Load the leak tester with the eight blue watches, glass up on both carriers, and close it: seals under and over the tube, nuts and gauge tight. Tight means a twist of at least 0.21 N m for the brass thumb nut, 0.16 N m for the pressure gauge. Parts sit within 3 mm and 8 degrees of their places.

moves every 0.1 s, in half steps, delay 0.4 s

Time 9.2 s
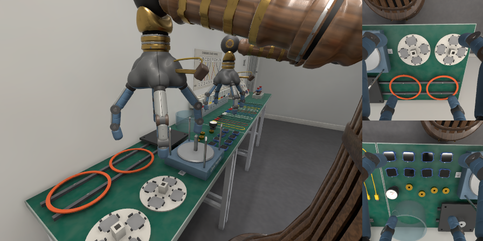C520 R552558447501600500403501476170t500405679i594500679m500594679r406500679e649488413 L484541340500600500518500402170t500595679i594500679m500406679r406500679e569490283

R494546497501498501500t500508500i489500500m500489500r511500500 L503538509500516500500t500491500i488500500m500512500r512500500
R497526497t500509500i489500500m500489500r511500500 L501540510500518500500t500491500i488500500m500512500r512500500
R499512499t500509500i488500500m500488500r512500500 L500540511501518501500t500491500i488500500m500512500r512500500
Rt500509500i488500500m500488500r512500500 L501540513501518501500t500491500i488500500m500512500r512500500
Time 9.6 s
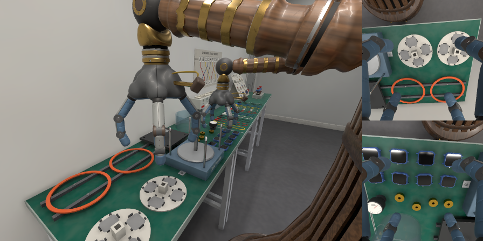C520 R548578446501600499404501473151t500411679i582500679m500582679r418500679e644489413 L484547342500600500513500401151t500589679i582500679m500418679r418500679e569490283

Rt500509500i488500500m500488500r512500500 L503540511500520500500t500491500i488500500m500512500r512500500
Rt500511500i488500500m500488500r512500500 L501540510499520501500t500489500i488500500m500512500r512500500
Rt500512500i487500500m500487500r513500500 L500540511501520501500t500488500i488500500m500512500r512500500
Rt500512500i487500500m500487500r513500500 L501540513501520501500t500488500i487500500m500513500r513500500
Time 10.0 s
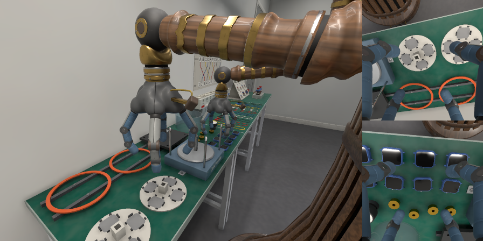C520 R547586446500600500404500472123t500424679i566500679m500567679r433500679e642489413 L484557345501600500497500400123t500576679i566500679m500434679r434500679e568490283

Rt500513500i487500500m500487500r513500500 L500538511501516501500t500487500i487500500m500513500r513500500
Rt500513500i487500500m500487500r513500500 L500536511501514501500t500487500i487500500m500513500r513500500
Rt500513499i494500499m500494499r506500499 L500532508500512500500t500487500i487500500m500513500r513500500
Rt500513499i495500499m500495499r505500499 L501530507500510500500t500487500i487500500m500513500r513500500
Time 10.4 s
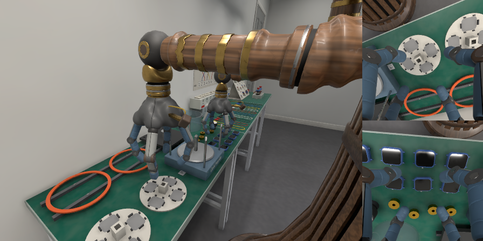C520 R547585446500600500404500472094t500438679i552500679m500552679r448500679e642489413 L484567348501600500481500402094t500562679i551500679m500448679r448500679e566490284

Rt500503499i495500498m500495498r505500498 L501526507501510501500t500487499i494500499m500506499r506500499
Rt500508497i482500494m500483494r517500494 L501522507501508501500t500487499i493500499m500507499r507500499
Rt500503500i499500500m500499500r501500500 L501518504i498500499m500502499r502500499
Rt500502501i504500502 L501516504500504500500t500496498i489500496m500511496r511500496
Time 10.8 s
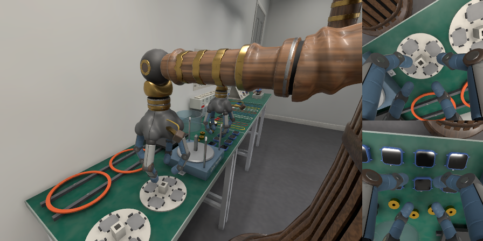C520 R547585446500600500404500472065t500454679i539500679m500539679r461500679e642489413 L483575350501600500471500404062t500546679i536500679m500464679r464500679e564491286

Rt500501502m500508503r492500503 L501512501t500499500i498500500m500502500r502500500
Rt500503499i495500499m500495499r505500499 L501508501t500497501i500500501
Rt500512495i481500492m500481492r519500492 L501506501t500498501
Rt500501501i502500501m500502501r498500501 L503504500i501500500m500499500r499500500
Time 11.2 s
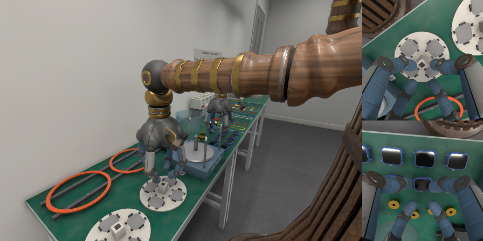C520 R547585446500600500404500472050t500462678i531500677m500531676r469500676e642489413 L483580352501600500466500406041t500531678i529500678m500471678r471500678e562491287

Ri508500503 L501502499501502501500t500492496i486500494m500514494r514500494
Rt500495503 Lt500498500i501500500m500500501r500500501
Ri505500501 Lt500496499i495500498m500505498r505500498
Lt500503502i507500503m500493503r493500503
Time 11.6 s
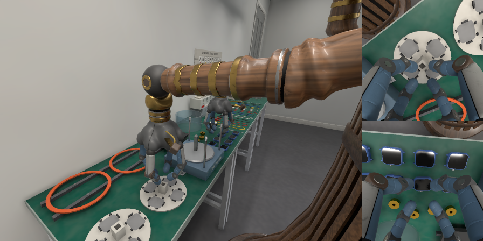C520 R547585446500600500404500472037t500468676i525500675m500525674r475500674e642489413 L483582352501600500465500406036t500529679i527500679m500473678r473500678e562491288

Li505500502m500495502r495500502
hold
hold
R500498500
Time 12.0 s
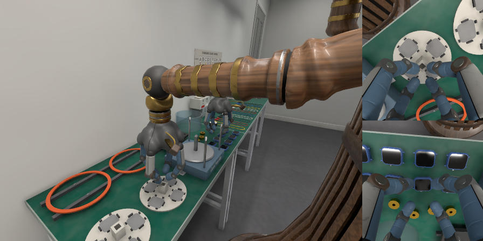C520 R547585446500600500404500472053t500464679i536500679m500536679r464500679e642489413 L483583352500600500464500407027t500525677i522500676m500478677r478500677e562491287

hold
hold
hold
L501512499
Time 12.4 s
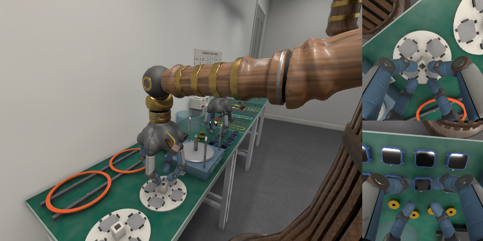C520 R547585446500600500404500472053t500464679i537500679m500536679r464500679e642489413 L483583352500600500464500407034t500527678i527500678m500473679r473500679e562491287

L504528499499498501500
L504538499
L501540499500500500500
L500530500
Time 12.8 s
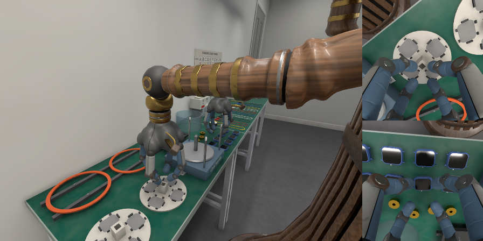C520 R547585446500600500404500472053t500464679i537500679m500536679r464500679e642489413 L483583352500600500464500407035t500527678i527500678m500473679r473500679e562491287

L501518499t500498500i498500500m500503500r503500500
L501508499t500492500i492500500m500509500r509500500
L501504499t500493500i494500500m500506499r506500499
Lt500497499i494500498m500506497r506500497
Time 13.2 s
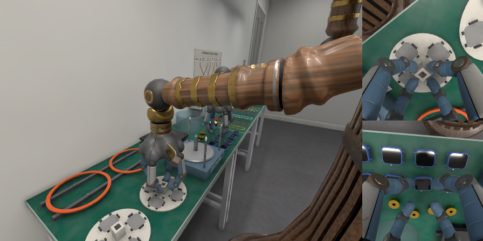C520 R547585446500600500404500472053t500464679i537500679m500536679r464500679e642489413 L484592352500600499465500406035t500527678i527500678m500473679r473500679e561491289

Lt500494497i490500495m500510495r510500495
Lt500491495i486500493m500514493r514500493
L501498499t500493496i489500494m500510495r510500495
Lt500495497i492500496m500507496r507500496
